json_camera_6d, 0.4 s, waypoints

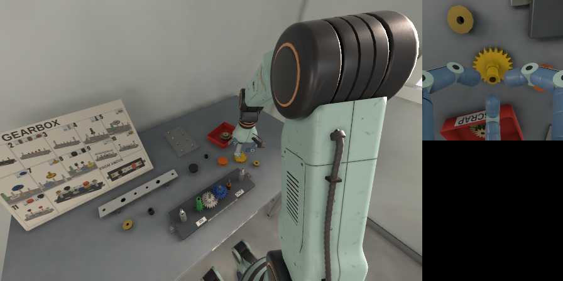R 132 48 702, 0 72 69, -100 0 0, 30, tips 0 -23 133, 20 11 132, -19 11 132. Base. Camera 569, 0 -72 -69
{"arm": {"position": [0.132, 0.048, 0.702], "rotation": [0.004, 0.691, -0.723, -1.000, 0.004, -0.001], "gripper": 0.030, "thumb": [0.000, -0.023, 0.133], "index": [0.020, 0.011, 0.132], "middle": [-0.019, 0.011, 0.132]}, "base": [0.000, 0.000, 0.000]}

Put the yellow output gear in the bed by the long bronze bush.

{"arm": {"position": [0.132, 0.065, 0.719], "rotation": [0.004, 0.693, -0.721, -1.000, -0.001, -0.007], "gripper": 0.030, "thumb": [0.000, -0.023, 0.133], "index": [0.020, 0.011, 0.132], "middle": [-0.019, 0.012, 0.132]}, "base": [0.000, 0.000, 0.000]}
